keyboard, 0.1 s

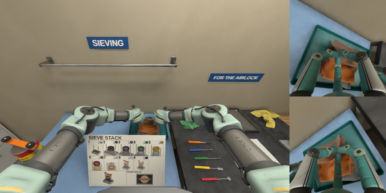R 98 654 575, -2 79 61, 45 55 -71, 4, tips 0 -12 144, 8 4 142, -7 5 143. L -32 652 583, 11 79 60, 55 -55 63, 1, tips 0 13 145, 5 -4 142, -6 -3 142. Base. Head 0 36. Camera 1556, 0 59 81, 100 0 0

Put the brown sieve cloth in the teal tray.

R> f3 s4 k2 x4 L> f2 s4 k1 x1
